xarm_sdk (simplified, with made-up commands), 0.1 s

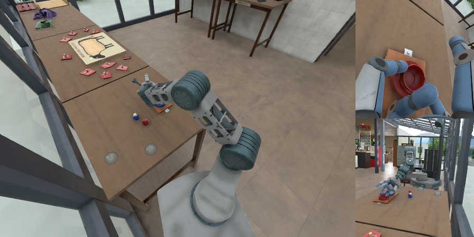R 731 135 48, 79 -2 -61, -3 -100 0, 46, tips 0 -31 157, 93 0 158, 0 33 159, 24 0 98. Base. Camera 12 143 651, 59 -16 -79, -26 -96 0
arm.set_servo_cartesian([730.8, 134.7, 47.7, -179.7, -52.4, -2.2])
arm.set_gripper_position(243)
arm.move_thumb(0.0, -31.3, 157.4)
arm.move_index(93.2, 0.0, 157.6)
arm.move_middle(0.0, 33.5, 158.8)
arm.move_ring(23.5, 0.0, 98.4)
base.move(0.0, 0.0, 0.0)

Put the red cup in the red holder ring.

arm.set_servo_cartesian([730.7, 134.4, 45.8, -179.6, -52.4, -2.2])
arm.set_gripper_position(164)
arm.move_thumb(0.0, -21.3, 154.1)
arm.move_index(93.1, 0.0, 157.6)
arm.move_middle(0.0, 17.9, 153.7)
arm.move_ring(23.4, 0.0, 99.0)
base.move(0.2, 0.0, 0.0)
